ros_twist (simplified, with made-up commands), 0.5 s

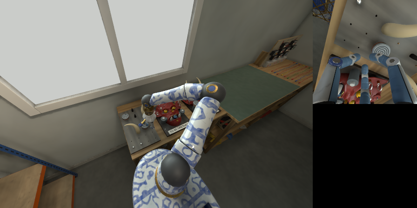R 405 -57 942, 1 -1 -100, 100 -6 1, 26, tips 0 -21 147, 18 10 146, -18 10 146. Base. Camera 10 112 1611, 60 -34 -72, -49 -87 0

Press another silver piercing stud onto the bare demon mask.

twist: {linear: {x: -0.112, y: 0.175, z: -0.052}, angular: {x: 0.01, y: -0.01, z: 0.01}}
gripper: {position: 0.026}
thumb: {thumb_x: 0.000, thumb_y: 0.000, thumb_z: 0.000}
index: {index_x: 0.000, index_y: 0.000, index_z: 0.000}
middle: {middle_x: 0.000, middle_y: 0.000, middle_z: 0.000}
cmd_vel: {linear: {x: 0.000, y: 0.000}, angular: {z: 0.000}}
